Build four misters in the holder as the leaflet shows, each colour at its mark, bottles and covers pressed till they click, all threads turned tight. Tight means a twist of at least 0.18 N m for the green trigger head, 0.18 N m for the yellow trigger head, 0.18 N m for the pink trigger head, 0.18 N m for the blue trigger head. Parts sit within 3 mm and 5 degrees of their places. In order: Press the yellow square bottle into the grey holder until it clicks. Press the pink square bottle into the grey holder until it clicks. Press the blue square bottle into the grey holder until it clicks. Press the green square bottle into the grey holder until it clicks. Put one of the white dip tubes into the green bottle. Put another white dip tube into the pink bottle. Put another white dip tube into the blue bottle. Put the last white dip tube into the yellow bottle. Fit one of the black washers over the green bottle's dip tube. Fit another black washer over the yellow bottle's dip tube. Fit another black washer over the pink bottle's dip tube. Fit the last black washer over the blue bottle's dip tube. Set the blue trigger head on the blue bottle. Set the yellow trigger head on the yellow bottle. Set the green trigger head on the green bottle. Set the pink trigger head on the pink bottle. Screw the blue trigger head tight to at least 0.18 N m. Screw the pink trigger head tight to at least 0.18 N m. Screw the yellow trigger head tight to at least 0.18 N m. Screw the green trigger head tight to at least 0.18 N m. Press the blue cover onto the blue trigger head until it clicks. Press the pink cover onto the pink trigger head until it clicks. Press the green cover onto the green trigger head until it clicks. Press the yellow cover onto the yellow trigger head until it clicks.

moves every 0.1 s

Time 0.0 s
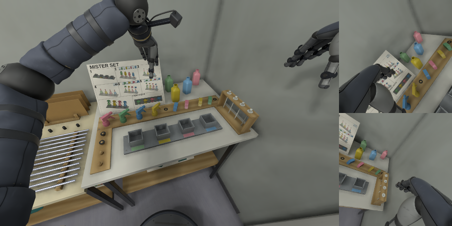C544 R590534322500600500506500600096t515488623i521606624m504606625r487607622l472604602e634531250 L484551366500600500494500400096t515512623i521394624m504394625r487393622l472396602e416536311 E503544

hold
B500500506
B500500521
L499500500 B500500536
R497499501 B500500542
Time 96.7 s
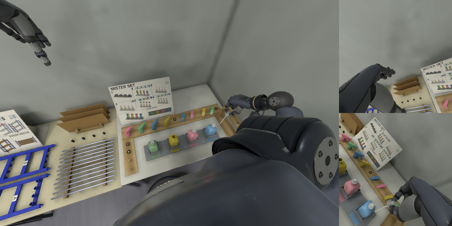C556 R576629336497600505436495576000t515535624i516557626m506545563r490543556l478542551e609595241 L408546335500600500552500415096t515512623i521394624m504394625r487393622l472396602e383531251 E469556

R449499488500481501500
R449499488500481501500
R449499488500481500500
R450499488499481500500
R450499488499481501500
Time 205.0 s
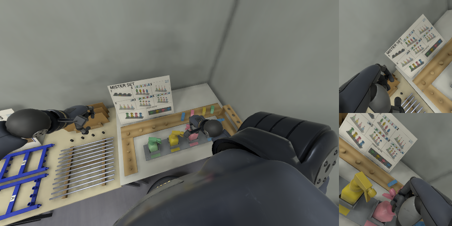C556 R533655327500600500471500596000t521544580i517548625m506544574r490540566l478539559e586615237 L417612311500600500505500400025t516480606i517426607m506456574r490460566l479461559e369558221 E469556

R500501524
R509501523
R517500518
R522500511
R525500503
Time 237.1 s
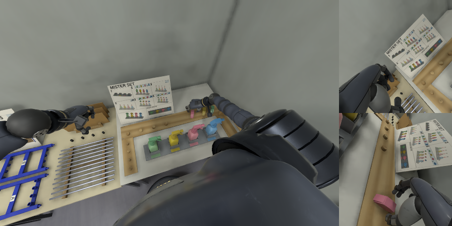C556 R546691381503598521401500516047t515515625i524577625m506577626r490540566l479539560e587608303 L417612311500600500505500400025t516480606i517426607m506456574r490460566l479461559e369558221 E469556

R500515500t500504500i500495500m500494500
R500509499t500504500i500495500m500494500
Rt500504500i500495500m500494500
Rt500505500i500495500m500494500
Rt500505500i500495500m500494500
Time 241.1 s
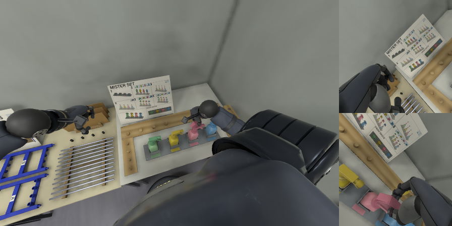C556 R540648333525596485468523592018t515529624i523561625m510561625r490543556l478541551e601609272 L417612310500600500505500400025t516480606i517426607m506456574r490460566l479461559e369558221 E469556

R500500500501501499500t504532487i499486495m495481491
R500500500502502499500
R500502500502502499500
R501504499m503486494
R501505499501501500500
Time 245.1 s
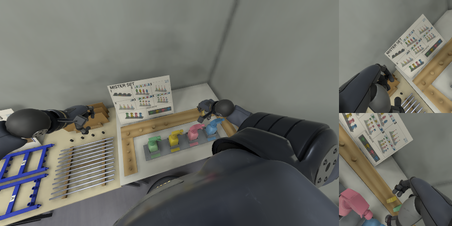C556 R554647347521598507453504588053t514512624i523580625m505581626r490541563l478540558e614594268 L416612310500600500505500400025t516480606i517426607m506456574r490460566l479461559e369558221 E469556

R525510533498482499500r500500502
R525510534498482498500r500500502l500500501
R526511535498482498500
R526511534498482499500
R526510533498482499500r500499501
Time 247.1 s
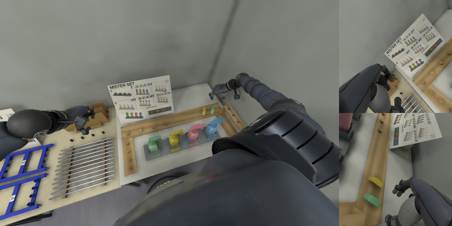C556 R588664392522596516405518524053t515513624i523580625m506581626r490540566l478539559e604586308 L417613310500600500505500400025t516480606i517426607m506456574r490460566l479461559e369558221 E469556

R500523500e498522501 L500524500e500522500
R500523500e498522501 L500523500e500521500
R500520500e499520501 L500520500e500519500
R500517500e500518501 L500518500e500518500
R500516500e500517501 L500517500e500518500
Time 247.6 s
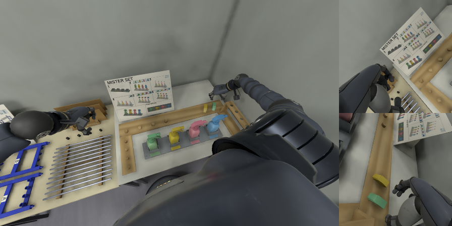C556 R588666392522596516405518524053t515513624i523580625m506581626r490540566l478539559e603587308 L417614310500600500505500400025t516480606i517426607m506456574r490460566l479461559e370559221 E469556

R500517500e500517501 L500517500e500517500
R500517500e500518500 L499517500e500517500
R500516500e501517500 L499516500e500517500
R500511500e504514500 L500511500e499515500
hold
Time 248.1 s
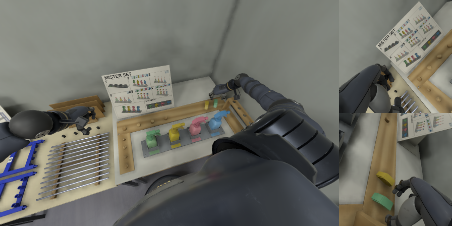C556 R588664392522596516405518524053t515513624i523580625m506581626r490540566l478539559e604586308 L417613311500600500505500400025t516480606i517426607m506456574r490460566l479461559e370558221 E469556

hold
R500500499
hold
hold
R500506500t500505500i500495500m500495500
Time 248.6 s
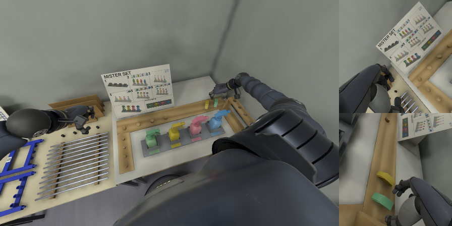C556 R588664392522596516405518524053t515513624i523580625m506581626r490540566l478539559e604586308 L417612311500600500505500400025t516480606i517426607m506456574r490460566l479461559e369558221 E469556

R500512499
R500514499t500505500i500495500m500495500
R500514500t500504500i500495500m500495500
R499514500t500504500i500495500m500495500
R500512500500501500500t500504500i500495500m500494500
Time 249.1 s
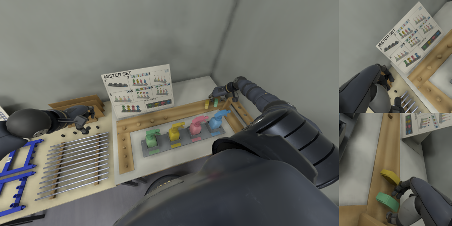C556 R588671392522596516405517524038t515519624i523572625m506573626r490540566l478539559e601590309 L417612311500600500505500400025t516480606i517426607m506456574r490460566l479461559e369558221 E469556

R500508499t500504500i500495500m500494500
R500502499500500500500t500504500i500495500m500494500
Rt500504500i500495500m500494500
Rt500504500i500495500m500494500
R500500500t500504500i500495500m500494500
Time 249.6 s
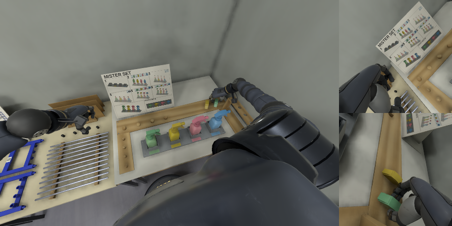C556 R588673392522596516405517525024t515525624i523564625m506563626r490540566l478539559e600591309 L417612311500600500505500400025t516480606i517426607m506456574r490460566l479461559e369558221 E469556

Rt500505500i500495500m500494500
Rt500502499i500499499m500499499
Rt501514496i499495498m500494497r500500498l501500499
Rt502526491i499489496m500489494r500500497l501500497
Rt503533487i498485494m499485492r500500497
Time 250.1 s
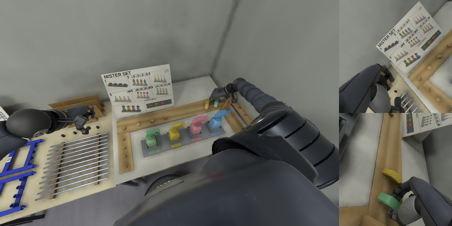C556 R588673392522596516405517525019t515528624i523562625m506561626r490540564l479540558e600591309 L417612311500600500505500400025t516480606i517426607m506456574r490460566l479461559e369558221 E469556

Rt503531488i498484494m499484492r500500497l501500497
R500500500r500500497
Rr500500497l500500498 L498500499
Rr500500497l500500498 L491500494
L482500489
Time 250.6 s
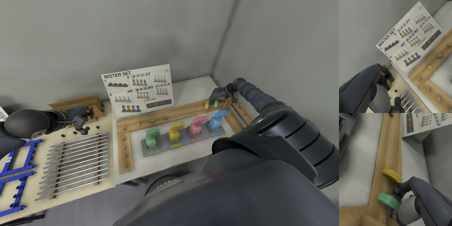C556 R588673392522596516405517525018t515528624i524562625m506561625r490540560l479540554e599591309 L415612309500600500505500400025t516480606i517426607m506456574r490460566l479461559e369558219 E469556

Rr500501497l500501498 L471500483
L465500479
L470500481
Rt504530488r499501499l500501499 L479500487
L489500494
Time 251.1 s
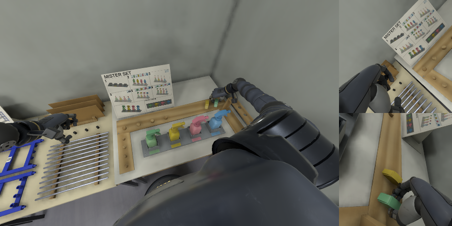C555 R588673392522596516405517525018t515528624i524562625m506561625r490541557l478541552e600591310 L400612301500600500505500400025t516480606i517426607m506456574r490460566l479461559e368556203 E469556

hold
Rr500502499l500501499
hold
R500498500
R499490499
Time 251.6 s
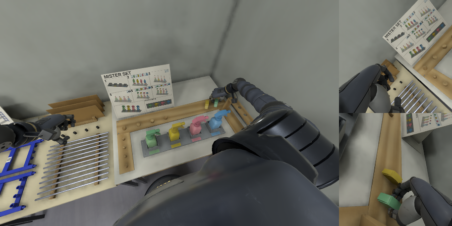C556 R588673392522596516405517525018t515528624i524562625m506561625r490543556l478542551e600591309 L399612300500600500505500400025t516480606i517426607m506456574r490460566l479461559e368556202 E469556

R495480496500502500500
R482475487500506499500
R468475478499509499500
R460478472499510499500 L500499499
R457480471499511499500e518464498
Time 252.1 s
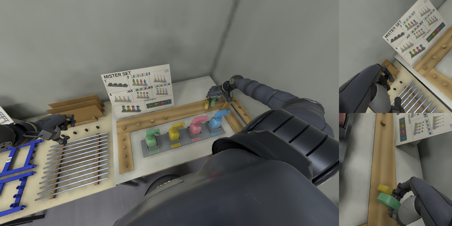C556 R576661384526596513409520536018t515528624i524562625m506561625r490543556l478542551e611579303 L399612300500600500505500400025t516480606i517426607m506456574r490460566l479461559e368556203 E469556

R455482471499512500500e511468503
R455482471499512500500e505479504
R456482470499512499500e502494500
R457482470499512499500
R458482471498512500500
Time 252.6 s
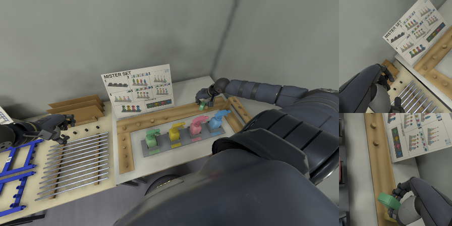C556 R553651367530595506419522554018t515528624i524562625m506561625r490543556l478542551e615571304 L399612300500600500505500400025t516480606i517426607m506456574r490460566l479461559e368555202 E469556

R458482471498512499500
R458482472499512499500
R457482472499512499500
R457482472499511499500
R457481472499511499500 L500500500500500499500
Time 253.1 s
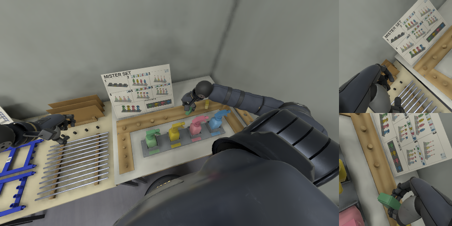C556 R529641351531595497433524570018t515528624i524562625m506561625r490543556l478542551e605588305 L399612300500600500505500400025t516480606i517426607m506456574r490460566l479461559e368555202 E469556

R458482471498511499500
R458482471498511499500
R458482471498512498500
R459482472498512498500
R463484475499510499500e447519512
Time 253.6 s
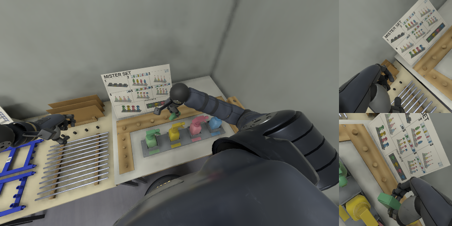C556 R507631335531594488450527582018t515528624i524562625m506561625r490543556l478542551e578607311 L400612300500600500505500400025t516480606i517426607m506456574r490460566l479461559e368555202 E469556

R467487478499508500500e463492529
R470488479498507500500e473463549
R471487480498508499500e470448555
R469487479498509499500e460448547
R466490476498510499500e452456534
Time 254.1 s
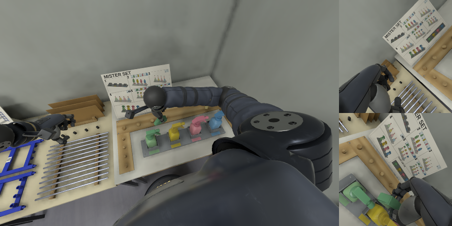C556 R489623323530594482464528589018t515528624i524562625m506561625r490543556l478542551e558590333 L399612300500600500505500400025t516480606i517426607m506456574r490460566l479461559e367555202 E469556

R462495473497511499500e446467521
R469503478498509500500e457478511
R482512487499506500500e477488505
R494513495e492495502
R499507499
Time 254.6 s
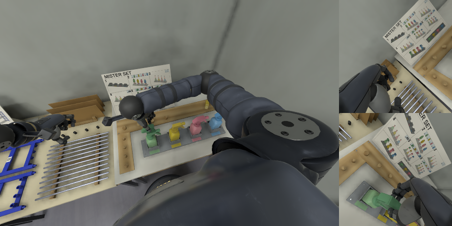C556 R476626314529593476476531592018t515528624i524562625m506561625r490543556l478542551e540580340 L400612300501600500505500400025t516480606i517426607m506456574r490460566l479461559e368556203 E469556

L501500500
R500500500
hold
R500500500499499501500
R501500500498497501500e504493503
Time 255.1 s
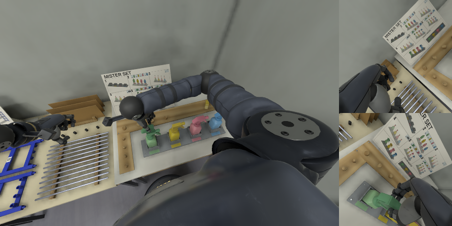C556 R476627314528593476475531592018t515528624i524562625m506561625r490543556l478542551e540580340 L400612300501600500505500400025t516480606i517426607m506456574r490460566l479461559e368556202 E469556

R501501500499496501500t505530488i497483494
R500503500499497501500e502493503
R500505499e501492503
R500505499e500492503
R501503496e499493503
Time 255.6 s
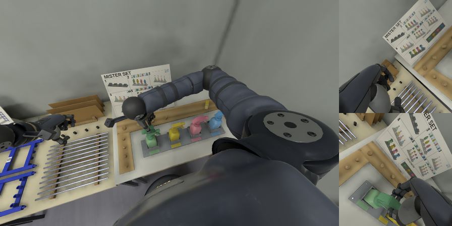C556 R476629313528593475471533590018t516528624i524562625m506561625r490543556l478542551e541576341 L399612300500600500505500400025t516480606i517426607m506456574r490460566l479461559e368556202 E469556

R502501494e498493503
R502500494501500501500e497494502
R501500495503500501500e496494502
R501501494505499502500e494492502
R502501493508499502500e489489502
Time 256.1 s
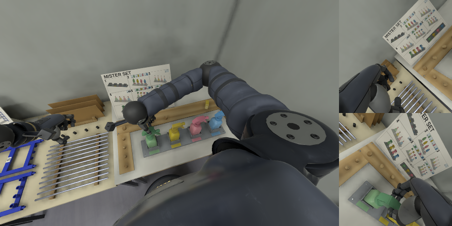C556 R476629312526595480471527592018t516529624i524562625m506561625r490543556l478542551e539571342 L400612300500600500505500400025t516480606i517426607m506456574r490460566l479461559e368555202 E469556

R502502494510500502500e487489502
R501504496509500502500e487493500
R501504497507500502500e489494500
R501503498506500502500e492494501
hold
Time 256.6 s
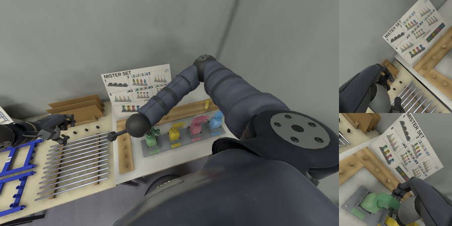C556 R476630311522597495470511595018t516529624i524562625m506561625r490543556l478542551e533567343 L400612300501600500505500400025t516480606i517426607m506456574r490460566l479461559e368555202 E469556

R500501500
hold
hold
R500501499500501500500
R500506500500504500500t504534486i496480492m499482491e494496500
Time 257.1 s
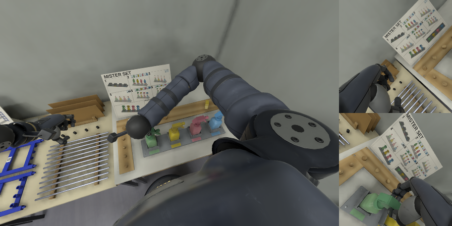C556 R476631311522598496470511595018t516529624i524562625m506561625r490543556l478542551e532567343 L399612300500600500505500400025t516480606i517426607m506456574r490460566l479461559e368555202 E469556

R501512500500506500500t504535484i496480491m499481490e491493500
R500514499500507500500t505536484e490498498
R500513499500507500500e492501498
R501511499500505500500
Rt507537483i499483493m499482491
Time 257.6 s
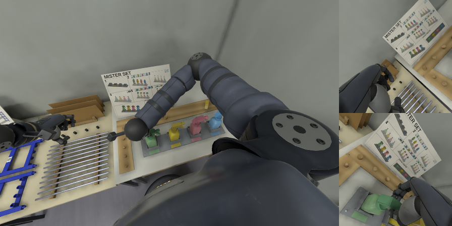C555 R476635312521598495481509598017t512528624i522560624m506561625r490543556l478542551e528565343 L399612300500600500505500400025t516480606i517426607m506456574r490460566l479461559e367556203 E469556

hold
R502510499
R503508499t506529490i498488496m502485494
R503504499t503511498i499496499m501495499e499498500
R502499499t500499500i500501500m501501500e497492501
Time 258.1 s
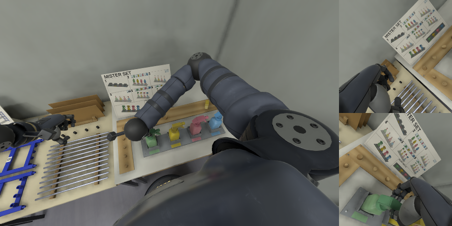C555 R476634312521598494481510598019t511527623i523560625m503561625r490543556l478542551e528564343 L399612300500600500505500400025t516480606i517426607m506456574r490460566l479461559e368556203 E469556

R502497499t500498500i500502500m500502500e496490501
R502494499t500497500i500503500m500503500e496487501
R502484499t500496500i500503500m499503500e496478502
R502474501t502490500i500514500m500514499r500498504l501498503e499471503
R509466507500497500500t503489501i500516501m502516500r500499504l501497504e513467505
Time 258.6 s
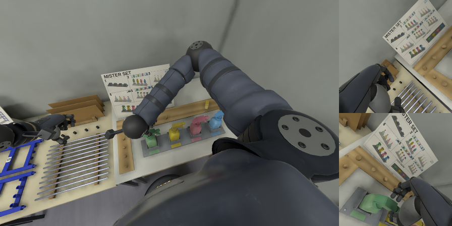C556 R477628312521598494481510598032t512521624i524567625m503568625r490542557l478542552e526554344 L399612300500600500505500400025t516480606i517426607m506456574r490460566l479461559e368555202 E469556

R517464515499494500500i500513500r500498507l500499503e532467507 Le500500500
R529479524499490500500i500506500m502505500l500499502e552477507
R539499530499487499500t501499500r500499505l500500502e567492504
R542512533499486499500m501500500r500500502e575504498
R541519533499486500500r500500502l500500502e574506490
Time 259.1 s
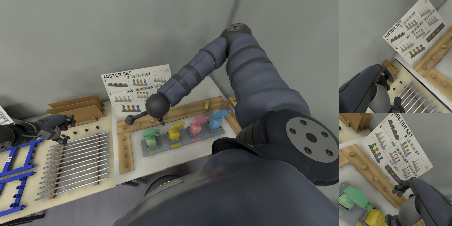C556 R493621325523597497463512592053t514513624i524580625m506580625r490540565l478540556e555545346 L399612300501600500505500400025t516480606i517426607m506456574r490460566l479461559e368555202 E469556

R540521532500486500500e572503484
R539520531500486499500l500500502e566504478
R539520531500486499500e565508472 Le500497501
R540520531500486500500e561511466
R541520532500486500500l501500501e553509464
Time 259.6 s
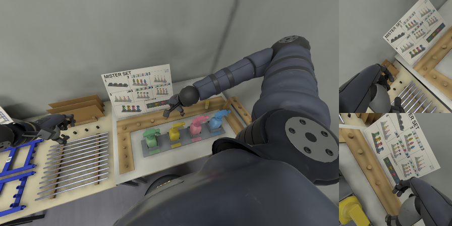C556 R514632342524597502440513579053t515513624i524580625m506580625r490540566l478540558e592549333 L399612300500600500505500400025t516480606i517426607m506456574r490460566l479461559e368555202 E469556

R541521532499487500500e542508466
R540520533500487499500e533505470
R539520532500486499500l500499501
R539520532500486500500
R540521532500486500500
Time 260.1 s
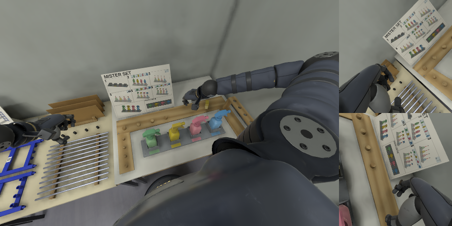C556 R536643360524597507422515561053t515513624i524580625m506580625r490540566l479539560e608551318 L400612300501600500505500400025t516480606i517426607m506456574r490460566l479461559e368555202 E469556

R540520531500486499500
R538519530500486499500
R534517528500488499500
R530516525500489499500
R528515523500490499500e494507504
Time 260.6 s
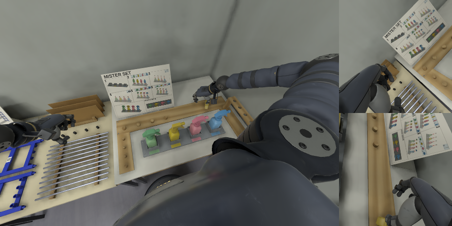C556 R556654376523597512410517541053t515513624i524580625m506580625r490540566l479539560e608552318 L399612300500600500505500400025t516480606i517426607m506456574r490460566l479461559e368555202 E469556

R529516523500490500500e494512505
R530517523500489500500e491515508
R524516520501491500500e492516506
R516517513501493500500e491514507
R509512507e494510504
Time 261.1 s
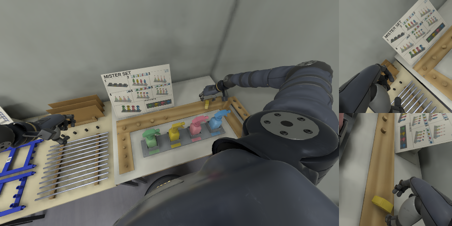C556 R570663387521597515405517526053t515513624i524580625m506580625r490540566l479539560e604559321 L399612300500600500505500400025t516480606i517426607m506456574r490460566l479461559e367555202 E469556

R503504503e497505503
hold
hold
R500500500500499500500
hold
